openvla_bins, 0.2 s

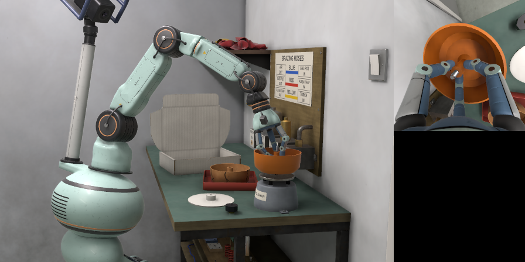R 259 77 1590, 30 95 -10, -70 29 65, 20, tips 0 -18 145, 16 8 146, -16 9 146. Base. Camera 477, 0 -99 -15

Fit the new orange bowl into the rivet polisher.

128 136 129 128 128 128 10 128 128 128 128 128 128 128 128 128 128 128 128
